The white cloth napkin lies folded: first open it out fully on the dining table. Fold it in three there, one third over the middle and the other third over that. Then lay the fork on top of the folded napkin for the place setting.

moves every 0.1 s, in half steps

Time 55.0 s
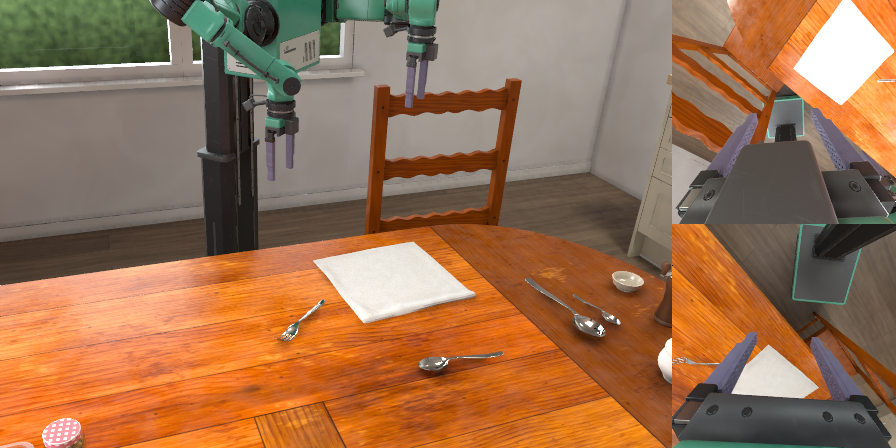C526 R470651625500600500542500591080e420546600 L551610648500600500458500409080e545566721

R499498502500500500470 L498498504
R503494490500506500500 L499484506498500499500
R507488472500516500500 L501462512497500496500e502470514
R511482450500530500500 L507440530494500495500e507452537
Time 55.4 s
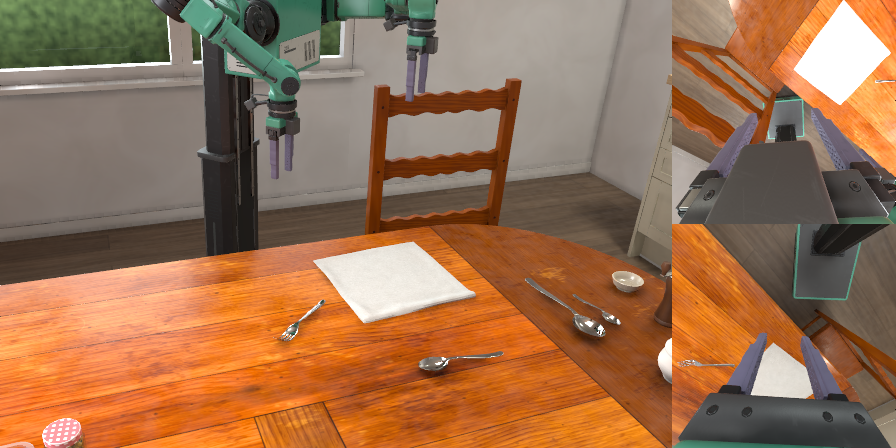C526 R471649620500600501550500587050e420544601 L552604649502600499458499409080e545563722

R514476429500542500500 L514426554491500491500e509444564
R520470414498550499500 L521434581492500489500e510460585
R521468406498554499500 L527452604494500490500e508482602
R524468400498556499500 L532474618496500494500
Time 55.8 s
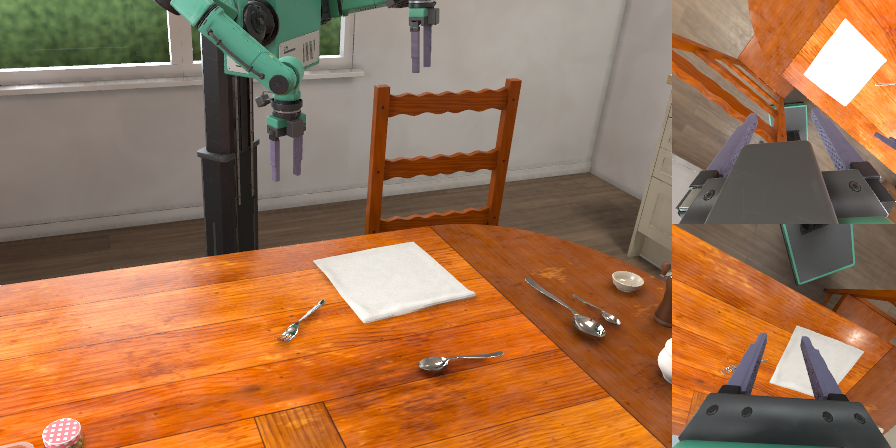C526 R476643601500600500579500562050e417541603 L557592668510599492458497409080e547555741

R525466399500558500500 L534488621498500495500
R523466398500558500500 L534496621
R523468398497556501500 L532498622501500498500
R522468400497556501500 L532500622504500497500
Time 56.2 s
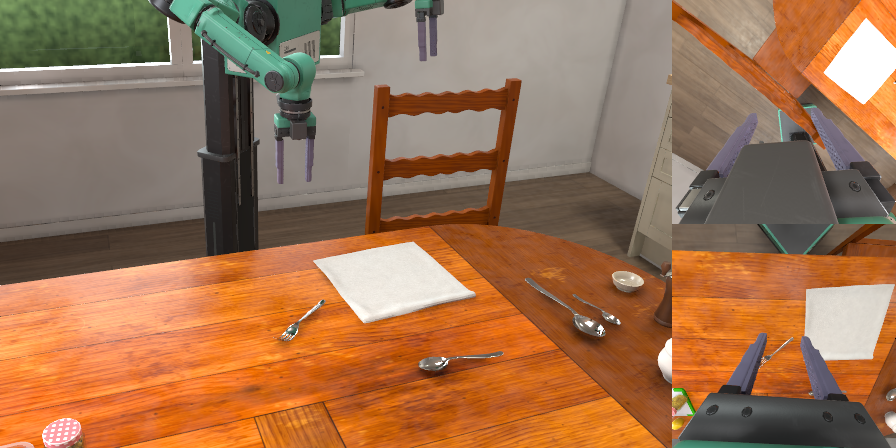C526 R481636578500600501597500523050e419545600 L564591693513599490458497409080e544558765

R522468400498558499500 L532500622504500495500
R522468404498554499500 L530500617
R519472411497550501500e534536476 L528500607505498498500
R516474417497548501500 L528500603506498496500
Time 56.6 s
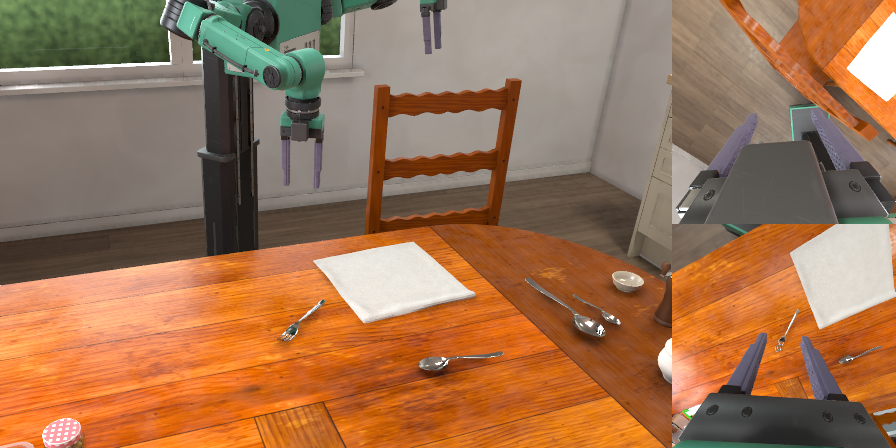C526 R486630558500600501599500483050e425553595 L570591717515599493458500409080e535562782

R515474418497546501500 L528500603506500496500
R517476424497542501500 L526500597505500498500
R515480441496532500500 L520500579505500498500
R512488461496522500500 L513500555
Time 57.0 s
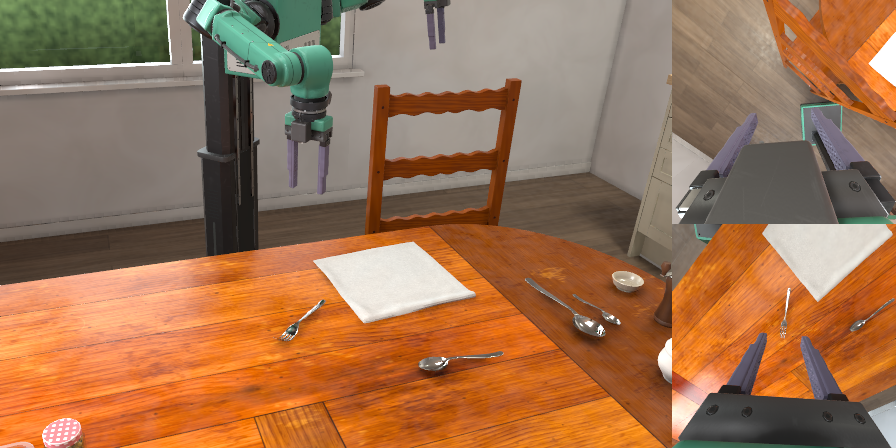C526 R489625543500600501590501456050e438552593 L576592735517598496458503409080e526564791

R505494480498512499500 L507498528
R501498494 L500498509503498499500
hold
hold
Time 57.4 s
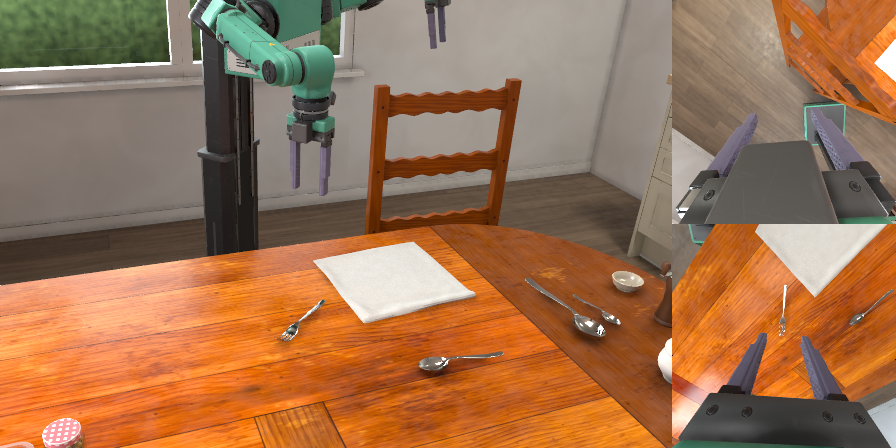C526 R490625541500600500588500453050e441552592 L576591737517598497459505409080e524564792

hold
hold
R497496505 L498498504
R497496507 L498498504
hold
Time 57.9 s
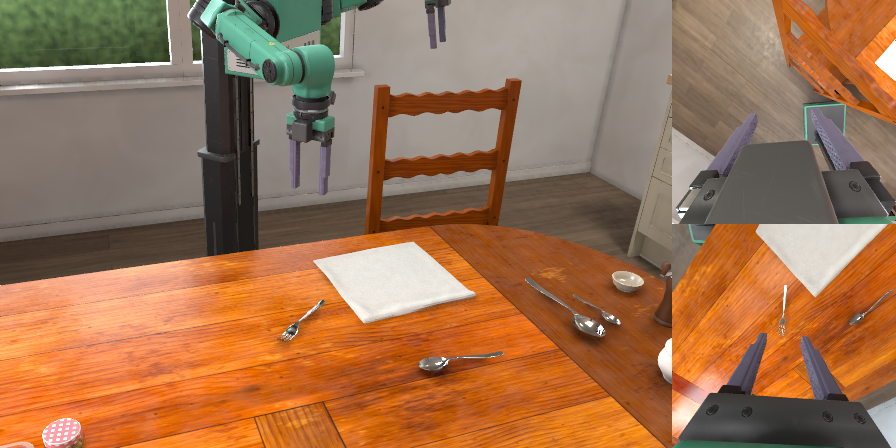C526 R490625542500600500588500453050e440552592 L576591737517598497459505409080e524564792

hold
hold
hold
R499500502 L499502502
R499506502e502508501 L499506502e500504500
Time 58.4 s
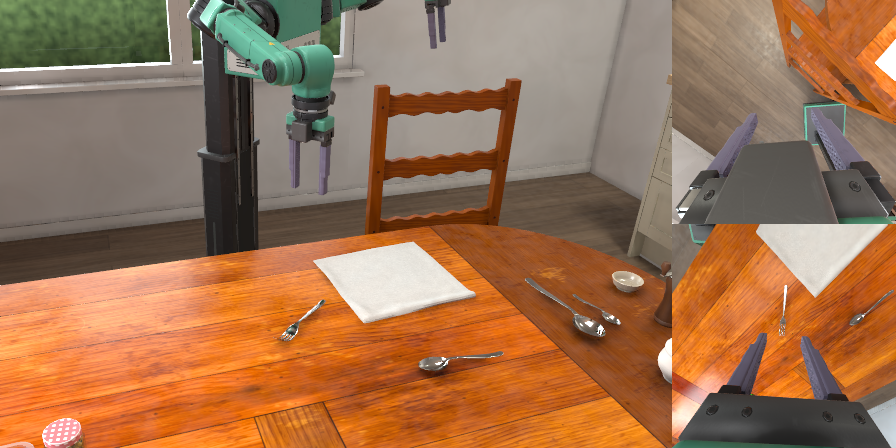C526 R490625542500600500588500453050e440552592 L576592737517598497459505409080e524564793

R497514501e502518501 L496516503e500514500
R497524501e500526500 L496524503e501526498
R499532502e502532501 L497532501e501532498
R498540504e502538501 L499542502e501538498
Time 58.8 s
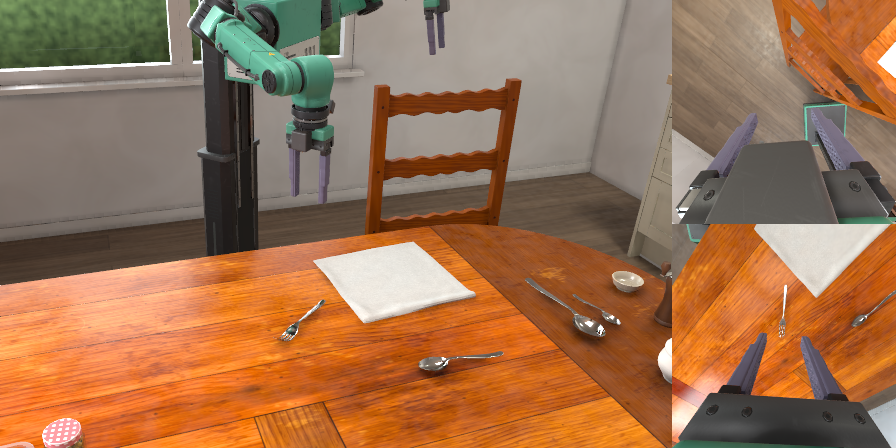C526 R490630542500600500588500453050e440557592 L576597737517598497459505409080e524569793

R499546502e502544501 L499548502e500544500
R499546502e503544499 L499548502e500544500
R499542502e500542500 L498542504e500542500
R498538504e500538500 L498538504e500538500
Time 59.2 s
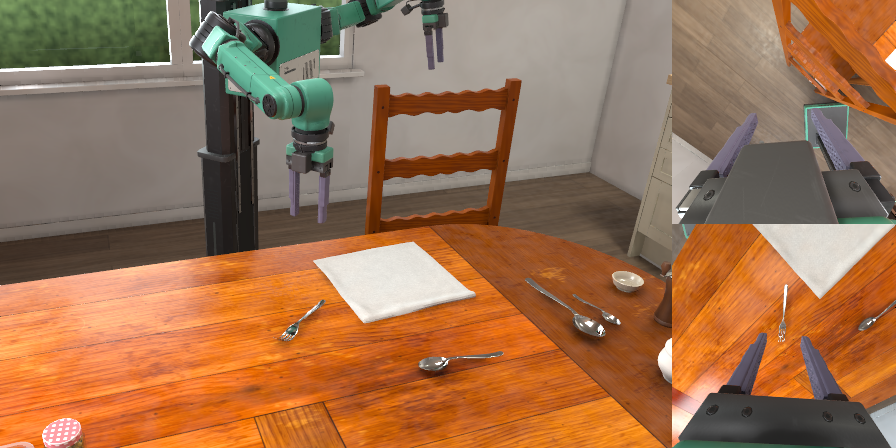C526 R490641542500600500588500453050e440567592 L576607737517598497459505409080e524579793

R496534503e502536501 L499534502e501536498
R497536501e502540501 L499536502e504540497
R499538502e502542501 L497540501e503542499
R499540502e502542501 L497544501e501542498
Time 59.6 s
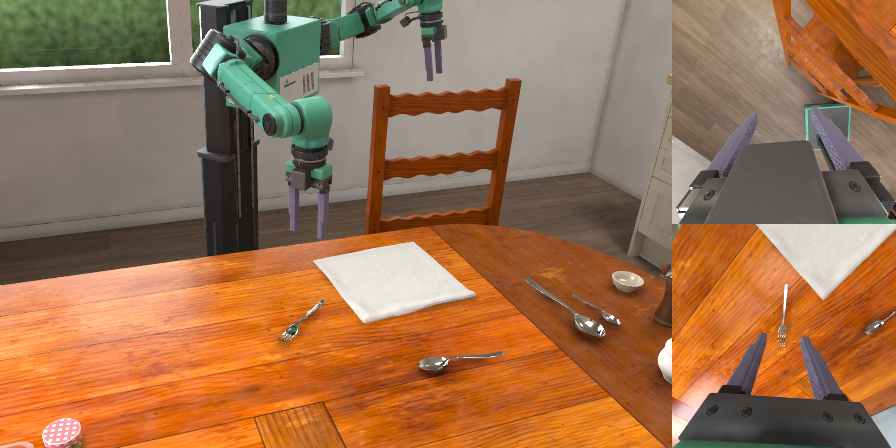C526 R490649542500600500588500453050e440575592 L576616737517598497459505409080e524587793

R499542502e500544500 L499542502e501544498
R499540502e500540500 L498540504e501540498
R496534503e502534501 L498534504e501534498
R496536503e502538501 L499536502e501538498
